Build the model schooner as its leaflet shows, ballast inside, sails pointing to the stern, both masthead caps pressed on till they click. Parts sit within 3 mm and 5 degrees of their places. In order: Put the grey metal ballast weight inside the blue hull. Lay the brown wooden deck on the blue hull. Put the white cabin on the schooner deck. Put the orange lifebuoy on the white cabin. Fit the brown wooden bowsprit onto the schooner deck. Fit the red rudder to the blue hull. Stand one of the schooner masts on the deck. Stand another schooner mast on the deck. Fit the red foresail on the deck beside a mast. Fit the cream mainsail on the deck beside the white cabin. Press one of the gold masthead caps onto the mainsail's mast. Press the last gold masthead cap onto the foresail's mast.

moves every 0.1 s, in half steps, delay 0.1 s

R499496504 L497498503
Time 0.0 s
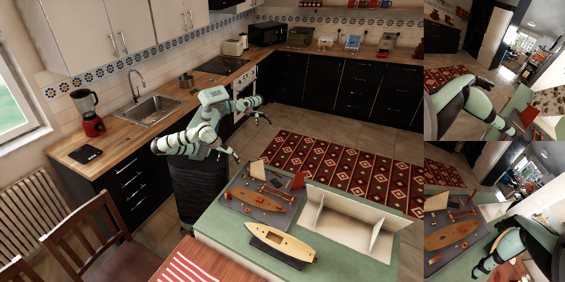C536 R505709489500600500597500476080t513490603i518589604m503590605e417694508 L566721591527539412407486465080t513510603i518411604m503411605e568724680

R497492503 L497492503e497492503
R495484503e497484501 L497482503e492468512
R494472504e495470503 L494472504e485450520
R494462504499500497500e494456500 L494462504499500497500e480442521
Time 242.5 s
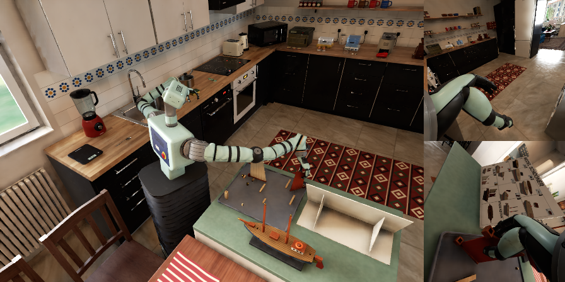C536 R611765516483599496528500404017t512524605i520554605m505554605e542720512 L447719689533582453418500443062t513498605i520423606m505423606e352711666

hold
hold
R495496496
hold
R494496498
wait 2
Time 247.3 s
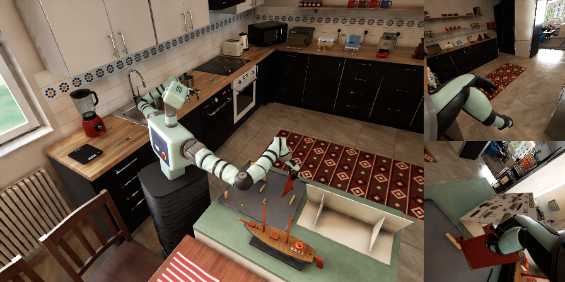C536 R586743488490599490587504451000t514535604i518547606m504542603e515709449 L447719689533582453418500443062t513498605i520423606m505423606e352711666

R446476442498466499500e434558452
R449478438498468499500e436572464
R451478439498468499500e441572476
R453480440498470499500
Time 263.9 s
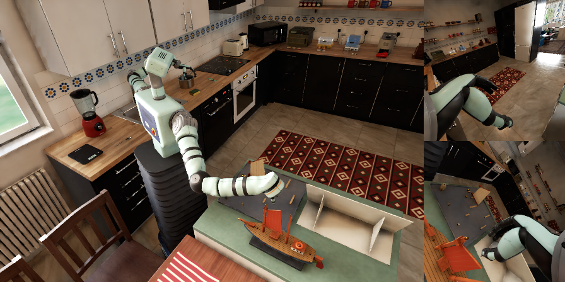C536 R552711431515599496530500595025t513520605i520558606m505559605e475686431 L446674689533582453418500443062t513498605i520423606m505423606e350661665

R511504603496504499500
R511514605496504499500
R507518604496506499500
R505520603498506499500
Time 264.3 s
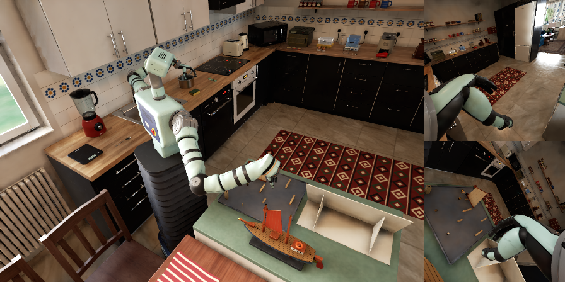C536 R555712455515598490534504594025t513520605i520558606m505559605e475692433 L446674689533582453418500443062t513498605i520423606m505423606e350661665

R503522602497504501500e518524517
R501526602496504501500e523524520
R501528602496504501500e527520520
R501528602498504499500e533516522
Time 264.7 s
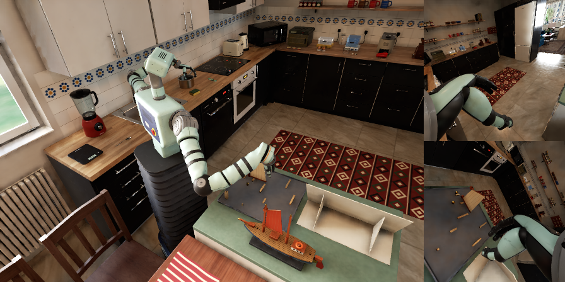C536 R555718478514598485537508592025t513520605i520558606m505559605e481696437 L446674689533582453418500443062t513498605i520423606m505423606e350661665

R501530602498504499500e535522527
R499530601499504497500e538524532
R498530599499504496500e536530538
R496532598500504494500e532536543
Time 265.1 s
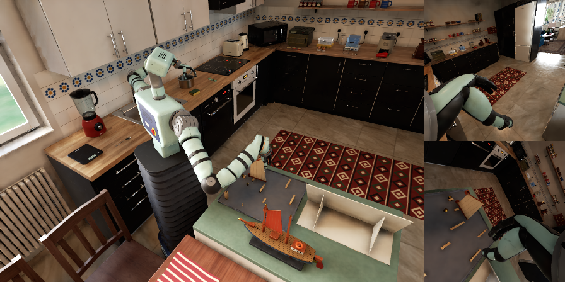C536 R556725500514597482541511591025t513520605i520558606m505559605e489701444 L446674689533582453418500443062t513498605i520423606m505423606e350661665

R492532599501506492500e528540548
R486534599501506490500e522548554
R480534597502506488500e514552558
R470534593500506487500e503556560
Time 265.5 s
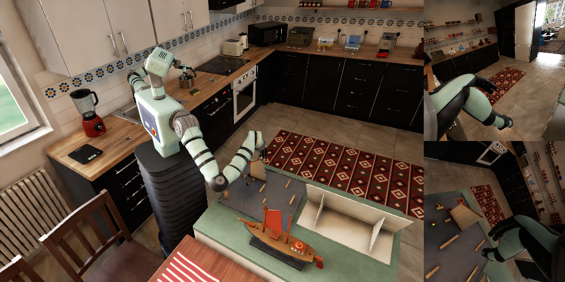C536 R554731518518596481545509589025t513520605i520558606m505559605e493708452 L446674689533582453418500443062t513498605i520423606m505423606e350661665

R462534588501506485500e490558562
R456534580503506484500e478556558
R453534569503504486500e470550551
R462534550499504489500
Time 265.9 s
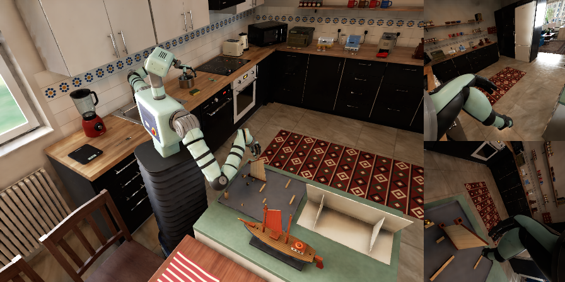C536 R547740538527594480550504587025t513520605i520558606m505559605e492720465 L446674689533582453418500443062t513498605i520423606m505423606e350661665

R473536535501504492500
R490536518502502494500
R502532501
R507524492
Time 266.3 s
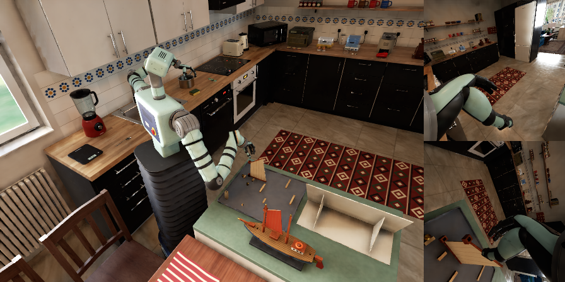C536 R541749546533592479552500585025t513520605i520558606m505559605e486726471 L446674690533582453418500443062t513498605i520423606m505423606e350661665

R504514493
R501504496
hold
R501498498
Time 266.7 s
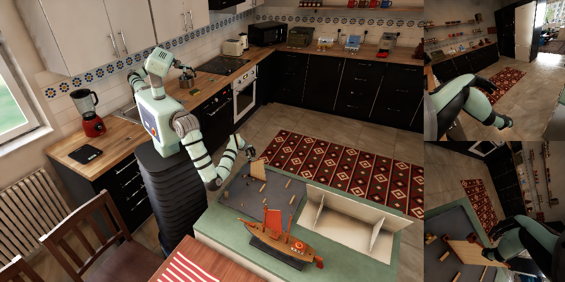C536 R542752546533592480552500585025t513520605i520558606m505559605e485726470 L446674689533582453418500443062t513498605i520423606m505423606e350661665

hold
Rt500504500i500496500m500497500
R504506495500502500500t500505499i499497499m500498499
R507516492t501513497i499493498m500494498
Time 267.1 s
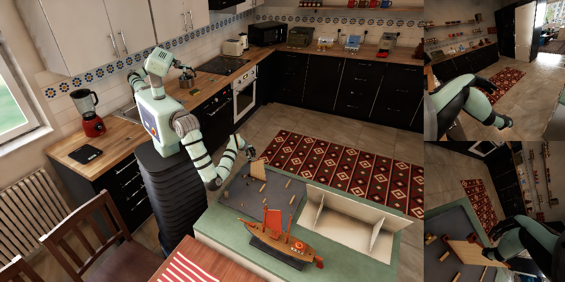C536 R543752545533592479553500585020t513523605i520556606m505557605e485726470 L446674690533582453418500443062t513498605i520423606m505423606e350661665

R512528489500502500500t500501500i500498500m501500500
R515538486t500507498i500496499m500497499
R515538486t499495501i500502501m500500501
R512532489
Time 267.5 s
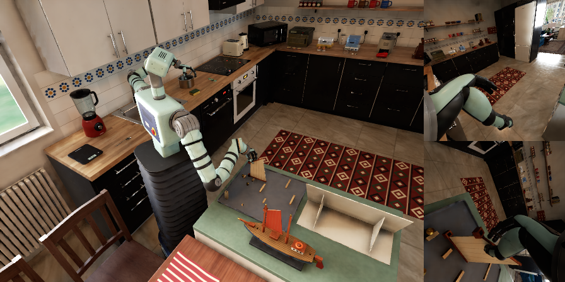C536 R546760543532592479554500584011t513529603i520552605m505554604e484726469 L446674689533582453418500443062t513498605i520423606m505423606e350661665

R510524491
R506514494
hold
hold
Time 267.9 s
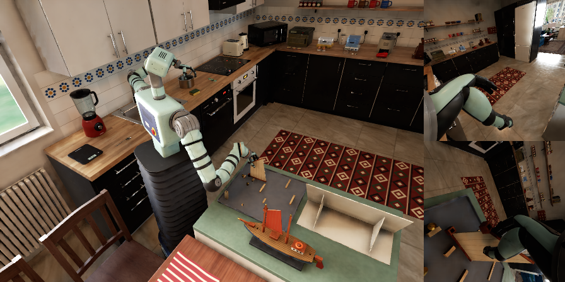C536 R547764542532592479554500584017t512524604i520554606m505555605e484726468 L446674689533582453418500443062t513498605i520423606m505423606e350661665

R499498497
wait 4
R499498496
hold
hold
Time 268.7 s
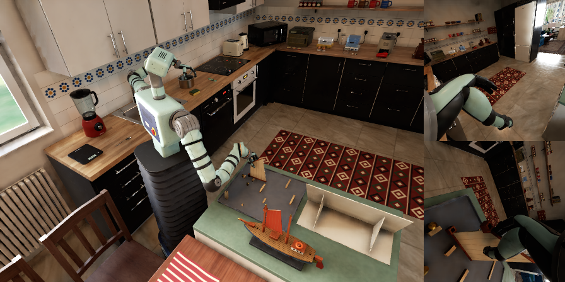C536 R547764542532592479554500584017t512524604i520554606m505555605e484725468 L446674689533582453418500443062t513498605i520423606m505423606e350661665

hold
Rt502512499i498492499m498491498
hold
Ri499491498m499491498
Ri499493498m500494499
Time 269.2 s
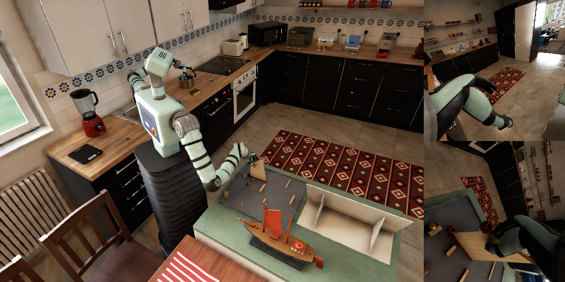C536 R547764542532592479554500584000t514534604i518547605m503546603e484725468 L446674689533582453418500443062t513498605i520423606m505423606e350661665

Rt500504500i499493498m501492498
Rt500507499i499491497m501491497
Rt500510497i499490496m501490495
Rt500514495i499489495m500491494
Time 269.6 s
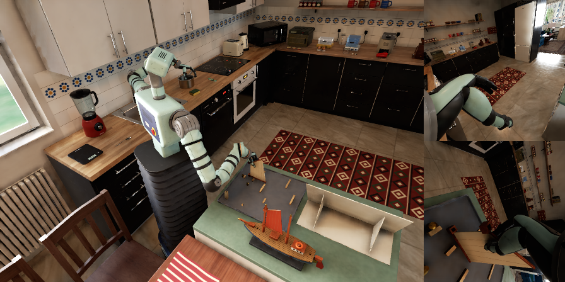C536 R547764542532592479553500584000t514532605i517543604m505542603e484725468 L446674689533582453418500443062t513498605i520423606m505423606e350661665

Rt501518493i500489495
Rt501520492i500491495m498495496
hold
hold
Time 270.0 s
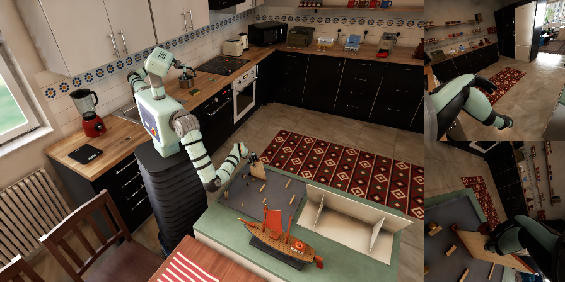C536 R547764542532592479554500584000t513532605i515542603m504541602e484725468 L446674689533582453418500443062t513498605i520423606m505423606e350661665

R501492498
R501484498
R501472498
R499462496
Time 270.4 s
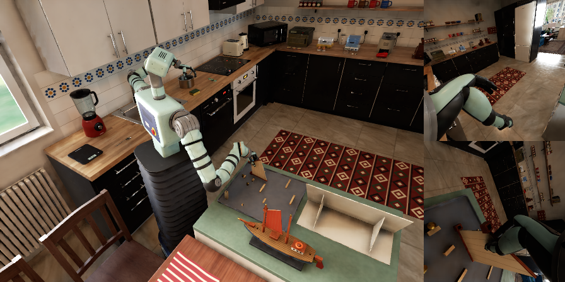C536 R547762542532592479553500584000t513532605i514542603m504541602e484725468 L446674689533582453418500443062t513498605i520423606m505423606e350661665

R503454480
R507450460498500499500
R514448441497500501500
R516446427
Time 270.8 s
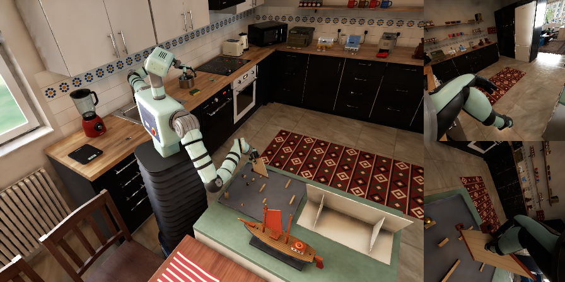C536 R549751534532592478553501585000t513532605i514542603m504541602e487720461 L446674690533582453418500443062t513498605i520423606m505423606e350661665

R518446417497500501500
R518446411
R519446407497500501500
R519446407497500503500e485430438
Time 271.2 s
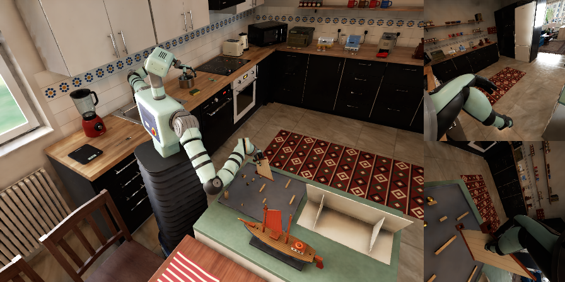C536 R552739515532592477553503585000t513532605i514542603m504541602e486706446 L446674689533582453418500443062t513498605i520423606m505423606e350661665

R519446407497500503500e481432445
R519448407e476434452
R521448408496498501500e474440459
R521448408e475446468
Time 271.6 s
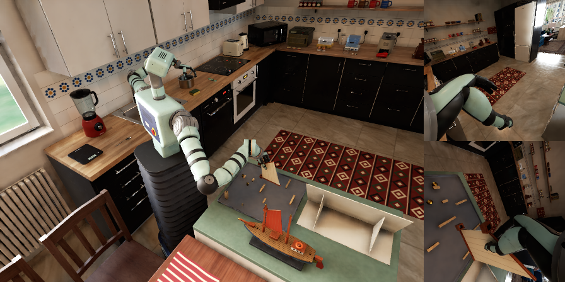C536 R557728495530592476552505585000t513532605i514542603m504541602e480691435 L446674689533582453418500443062t513498605i520423606m505423606e350661665

R519448407497500503500e475456475
R519448407
R521448408496500501500
R521450408496500501500
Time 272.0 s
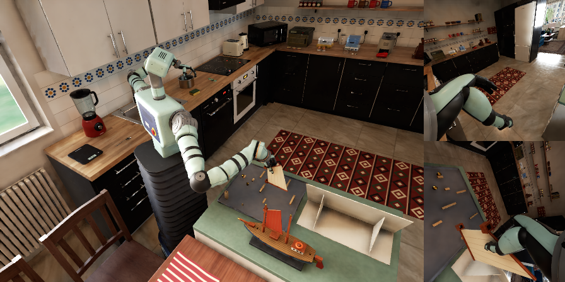C536 R560718477529592475551507585000t513532605i514542603m504541602e476685431 L446674689533582453418500443062t513498605i520423606m505423606e350661665

R519450407495500503500
R519448407
R521448408496500501500
R521450408495500503500
